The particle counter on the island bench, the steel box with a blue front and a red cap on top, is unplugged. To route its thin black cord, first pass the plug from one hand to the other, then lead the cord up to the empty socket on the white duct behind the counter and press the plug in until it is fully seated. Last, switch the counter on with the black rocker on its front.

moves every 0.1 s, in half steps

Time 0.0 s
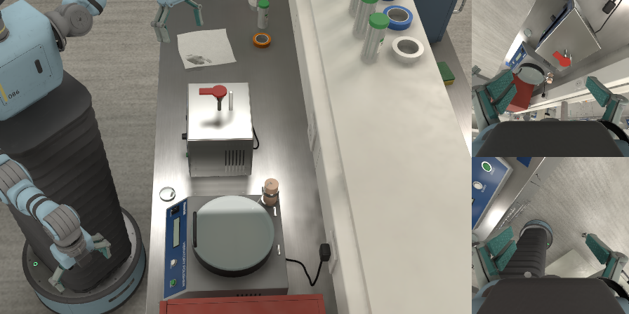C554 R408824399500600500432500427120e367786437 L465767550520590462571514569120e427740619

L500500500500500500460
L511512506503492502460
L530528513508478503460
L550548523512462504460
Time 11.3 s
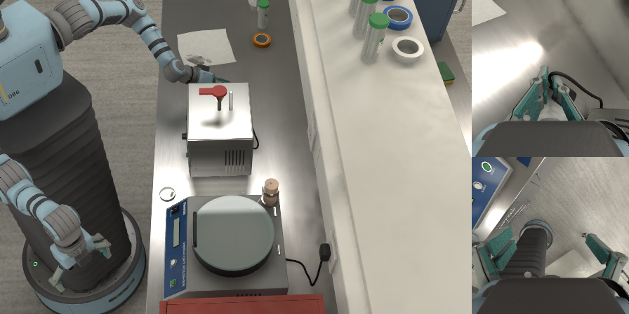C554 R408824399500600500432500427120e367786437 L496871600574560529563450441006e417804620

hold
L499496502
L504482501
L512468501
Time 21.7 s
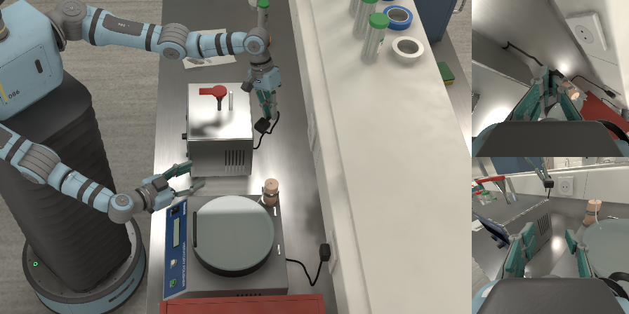C554 R472830473576523560560511420056e375801462 L530817521523592467568461438005e459776552

hold
hold
hold
hold
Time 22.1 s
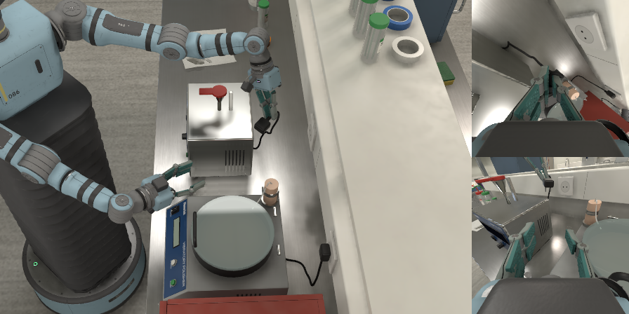C554 R472830473576523560560511420056e375801462 L530817521523592467568461438005e459776552

hold
hold
hold
hold
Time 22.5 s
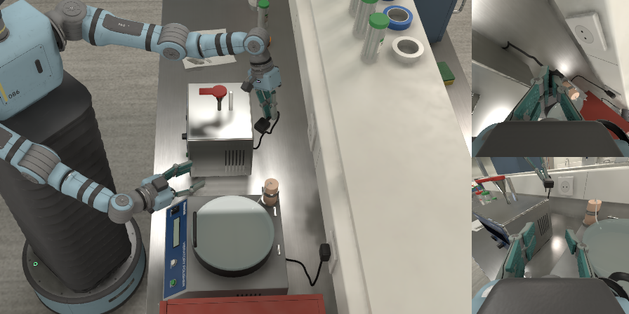C554 R472830473576523560560511420056e375801462 L530817521523592467568461438005e459776552

hold
hold
hold
hold
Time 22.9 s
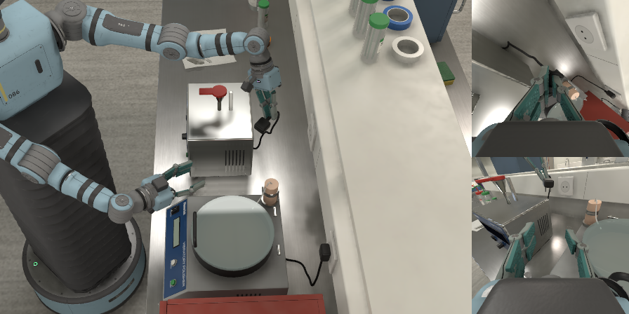C554 R472830473576523560560511420056e375801462 L530817521523592467568461438005e459776552

hold
hold
R498502499 L498496499
R498510499e499514502 Le501502498
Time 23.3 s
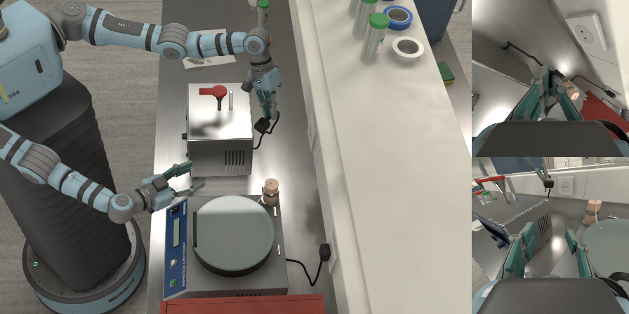C554 R472830473576523560560511420056e375801462 L530817521523592467568461438005e459776552

R498520499e499526502 Le501506498
R500528500e499534502 Le502510497
R501530498e500536500 Le502508497
R500534500e500536500 Le501506496
